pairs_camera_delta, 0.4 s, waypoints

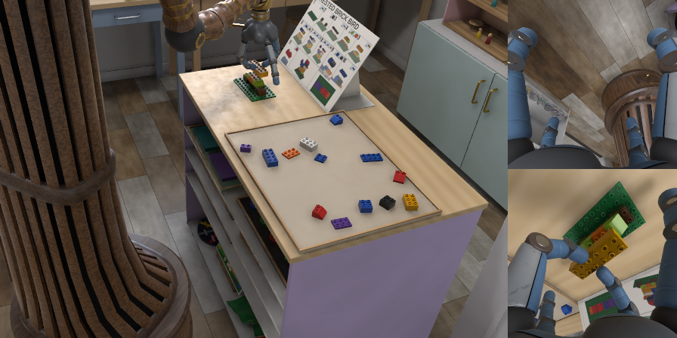R 17 -356 1903, -2 81 58, 88 -26 40, 24, tips 0 -21 164, 122 0 174, 0 22 164, -121 0 174. L -735 -250 2090, -5 78 62, 86 -28 43, 195, tips 0 110 179, 110 0 179, 0 -110 179, -110 0 179. Base. Camera 1787, 5 -78 -62

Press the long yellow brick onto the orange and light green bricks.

R: position x=-8 y=+3 z=+20 rotation rx=+0.2 ry=+1.6 rz=+1.7 grip=-15 thumb thumb_x=+0 thumb_y=+16 thumb_z=-13 index index_x=-4 index_y=+0 index_z=+2 middle middle_x=-1 middle_y=-26 middle_z=-20 ring ring_x=+4 ring_y=+0 ring_z=+1 | L: rotation rx=+0.0 ry=+0.0 rz=+0.0 | base forward=+0 left=+0 turn_left=+0.0
